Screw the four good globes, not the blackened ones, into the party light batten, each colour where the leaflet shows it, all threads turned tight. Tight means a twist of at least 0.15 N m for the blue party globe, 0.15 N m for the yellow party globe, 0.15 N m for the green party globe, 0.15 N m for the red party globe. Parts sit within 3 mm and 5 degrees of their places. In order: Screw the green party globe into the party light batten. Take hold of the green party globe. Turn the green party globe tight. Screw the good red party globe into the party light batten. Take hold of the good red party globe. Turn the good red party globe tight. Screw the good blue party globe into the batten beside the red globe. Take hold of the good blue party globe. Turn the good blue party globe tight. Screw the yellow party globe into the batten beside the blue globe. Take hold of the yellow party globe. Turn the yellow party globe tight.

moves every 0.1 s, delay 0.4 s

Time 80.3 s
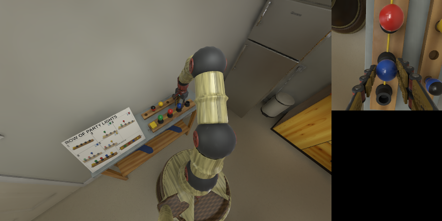C556 R530704399500600500439500579043e534557327

R499498499499555500500
R499498499499549501500
R499498499500542501500
R499498499500534501500
R499498499499527500500
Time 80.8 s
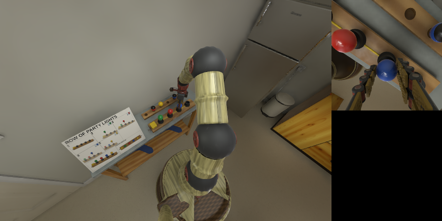C556 R530704398500600500535500594043e534557327

R499498499499521500500
R499498499500516501500
R499498499500511501500
R500498499500506501500
R500498499500504501500
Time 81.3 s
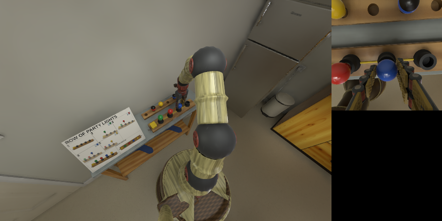C556 R530704398500600500586500551043e534557327

R499498499500504501500
R499498499500504501500
R499498499500504501500
hold
hold
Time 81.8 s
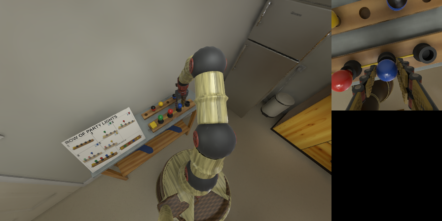C556 R530704398500600500591500541043e534557327

R500498499500501500522
hold
hold
hold
hold
hold
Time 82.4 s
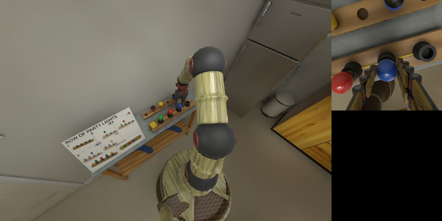C556 R530704398500600500592500538043e534557327

hold
hold
hold
hold
R499496499500493500500
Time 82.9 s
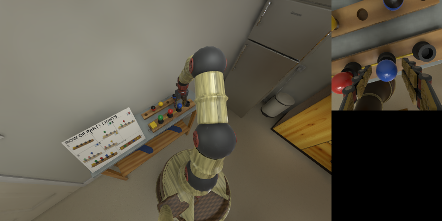C556 R530704398500600500593500537065e534557327

R499492499500485500500
R500487499500474500500
R500483499500464500500
R499480499500455500500
R496479500500450500500
R492480501500448500500
R488482502500448500500
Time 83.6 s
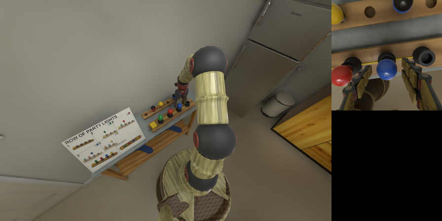C556 R530702398500600500583500556065e534556326

R482484504500448500500
R478488505500448500500
R479492505500448500500
R483495503500448500500
R484496503500447501500
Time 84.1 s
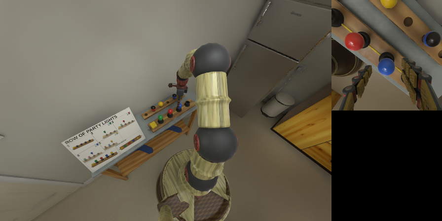C556 R527693400500600500510500599065e533552322

R484497504500447501500
R482498504500448500500
R480498504501448500500
R480498505501448500500
R480498505500448501500
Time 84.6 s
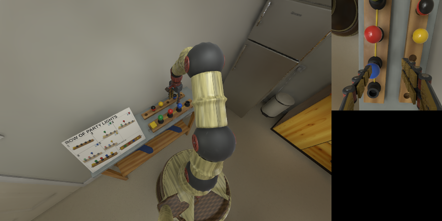C556 R518689402500600500425500566065e529552322

R481499504500448500500
R481499505500448500500
R482500504500448500500
R483501503500448501500
R483502504501448501500
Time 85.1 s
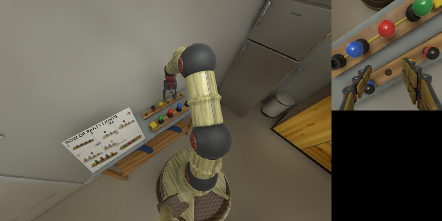C556 R508689405500600500402500478065e525554324

R483503504501448501500
R483508504501448500500
R483512504500448500500
R487513503500453500500
R491512502500460501500
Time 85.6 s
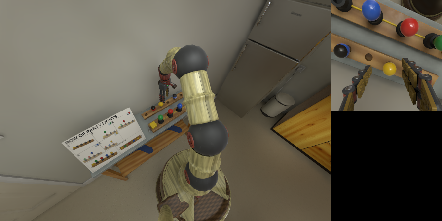C556 R497690408500600500469500405065e519557327

R494508501501471501500
R496504499501481501500
R498500499501490500500
R500499499500497500500
hold
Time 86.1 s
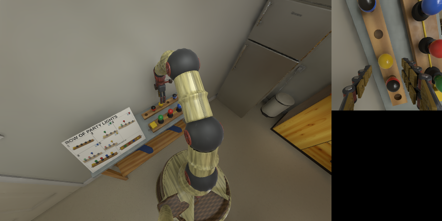C556 R491696410500600499544499410065e516561331

hold
hold
hold
R502498499
hold
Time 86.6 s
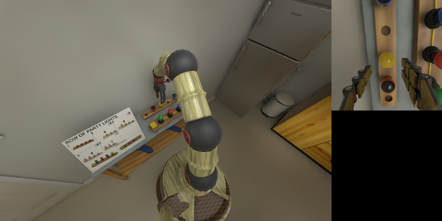C556 R489698410500600500559500419065e515562332

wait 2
R501504500
R501511499
R501518499
R500522499
R501524499
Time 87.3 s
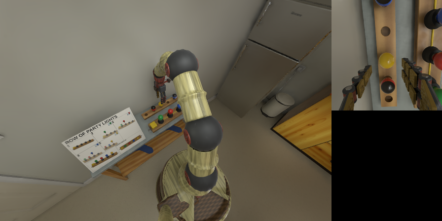C556 R490698410500600500559500419065e515563332

R501522499
R501517499501500500500
R500512499
R500506499
hold
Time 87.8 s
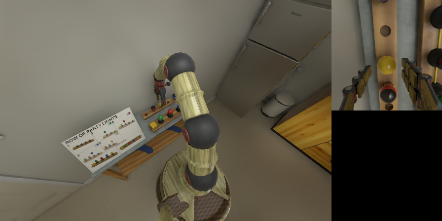C556 R490709410500600499559499419065e514569336

hold
R501498499500500500475
hold
hold
hold
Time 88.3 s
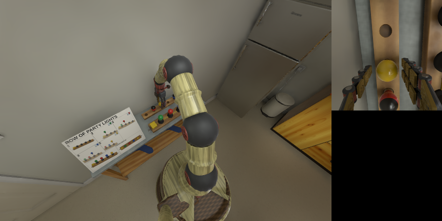C556 R490714410500600500559500419065e513571338

hold
hold
hold
hold
hold
R500498499500500500496
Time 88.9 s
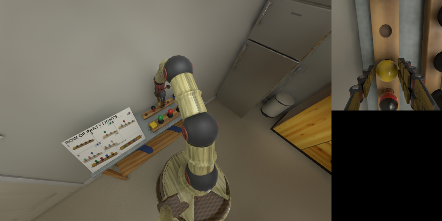C556 R490714410500600500559500419043e513571338

hold
hold
hold
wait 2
R501491499
R502483499
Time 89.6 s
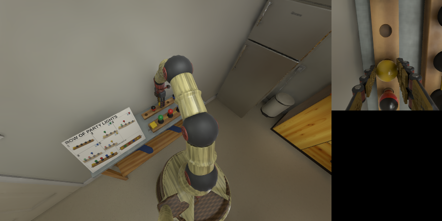C556 R490714410500600500559500419043e513571338

R504472499500498500500
R509465499500496500500
R519459500500493500500
R531459500500490500500
R547469501500487500500
R559483503500486500500
R565494503499486500500
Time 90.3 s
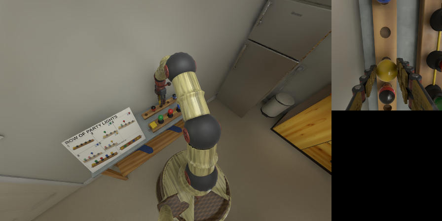C556 R492702410500600501562500422043e517563332

R566498503500486499500
R566499502500486499500
R564499501500487499500
R556500501500489499500
R546501501500491499500
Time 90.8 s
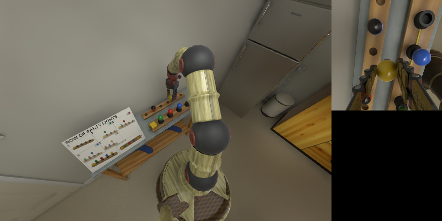C556 R515692412499600500577501436043e528557329

R532502501500494499500
R519501500501496499500
R508500499
hold
R500498499
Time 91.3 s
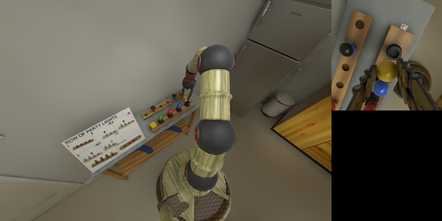C556 R545692413499600500589501454043e541558330

hold
hold
hold
hold
R498498498
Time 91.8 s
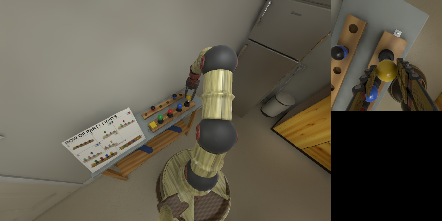C556 R551693413500600500591501458043e544558330

hold
hold
hold
R500504499
R499510499
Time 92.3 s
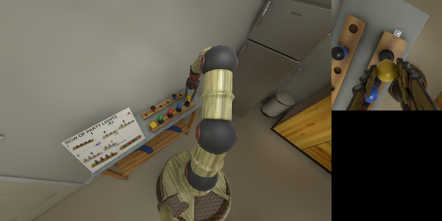C556 R550693413500600500590501457043e544558330

R499514499
R499513499
R499511498
R499509498
R499506498
R500504499500502500500
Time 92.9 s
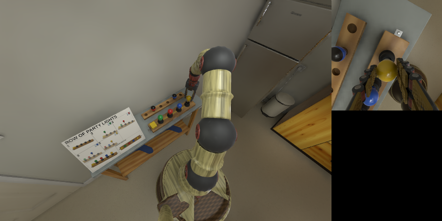C556 R550697413500600500590501457043e544560332

R500501499500513500500
R500500499500527500500
R500499499500540500500
R500499499500549500500
R500499499500554500500
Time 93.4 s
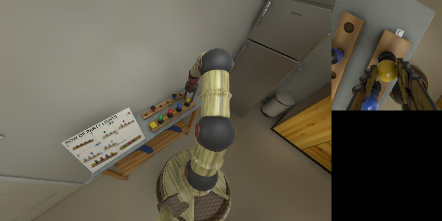C556 R550702413500600500590501456043e544563334

R499499499500555500500
R499499499500555500500
R499499499500555501500
R499499499500555501500
R499499499500555501500
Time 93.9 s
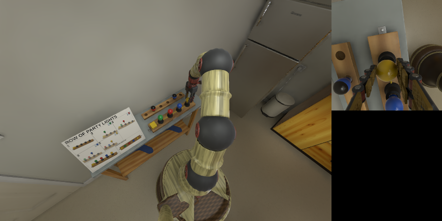C556 R550703413500600500539500408043e544563335

R499499499500555500500
R499499499500555501500
R499499499500555501500
R499499500500555501500
R500499500500555501500
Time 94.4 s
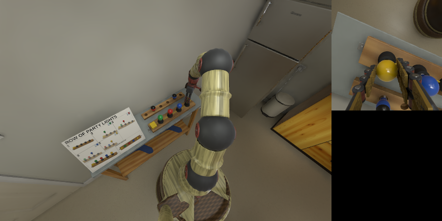C556 R550703413500600501444500417043e544563335

R500499500500555501500
R500499500500555501500
R500499500501555501500
R500499500501555501500
R500499500501555501500
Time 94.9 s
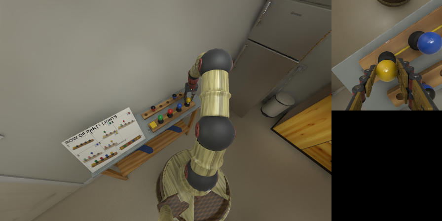C556 R550703413501600500401501511043e544563335

R500499500501555501500
R500499500501555501500
R500499500501555500500
R500499499501555500500
R500499499501555500500
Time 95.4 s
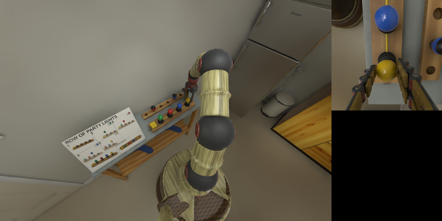C556 R550703413500600499454501589043e544563336

R500499499501555500500
R500499499501555500500
R500499499500553500500
R500499499500545500500
R500499499500534500500
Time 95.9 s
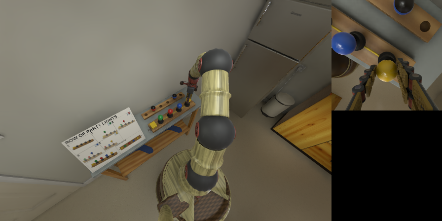C556 R550703413500600500549501587043e544563335

R500499499500519500500
hold
hold
hold
R500499499500500500513
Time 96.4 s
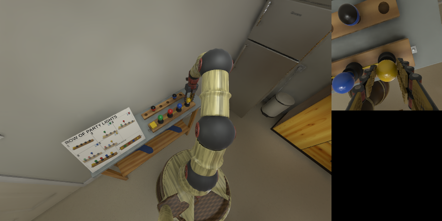C556 R550703413499600500595501531043e544563335

hold
hold
hold
hold
hold
R499497498501493500500
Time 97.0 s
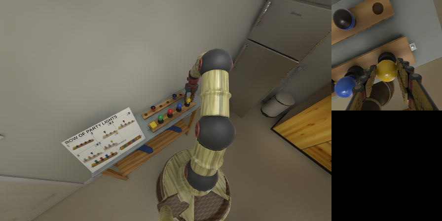C556 R550703413499600500597501525044e544563335

R499498498501481500500
R500498498500467499500
R500498499500455499500
R500498499500448500500
R499498499500446500500
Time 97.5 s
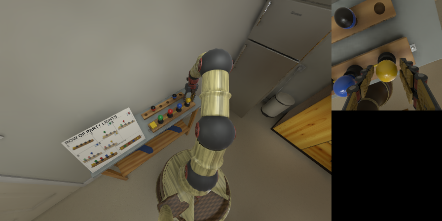C556 R550703413499600501593500536056e544563335

R500498498500446500500
R500498499500446500500
R500498499500446500500
R499499499501446500500
R499498498501445500500
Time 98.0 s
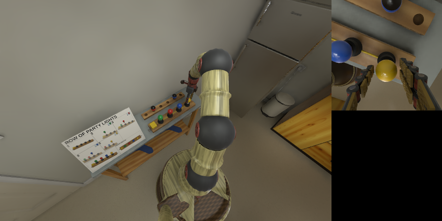C556 R550703413500600500539500592056e544563335

R500498498500445500500
R500498499500446499500
R500499499500446500500
R499498499500446500500
R500498499501446500500
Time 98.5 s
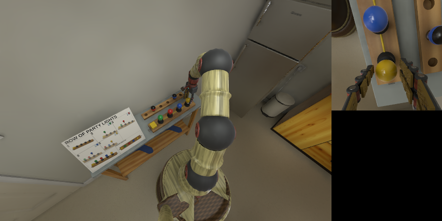C556 R550703413500600500437500578056e544563335

R500498498501446500500
R500498498500446500500
R500498499500451499500
R499498499501460499500
R499498499501474500500
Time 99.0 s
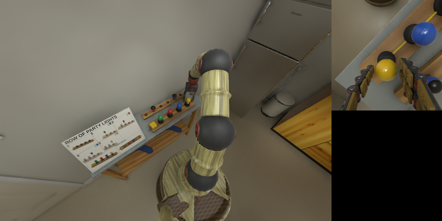C556 R550704413499600500400499501056e544563335

R499498498500488500500
hold
hold
R500498499500501500484
hold
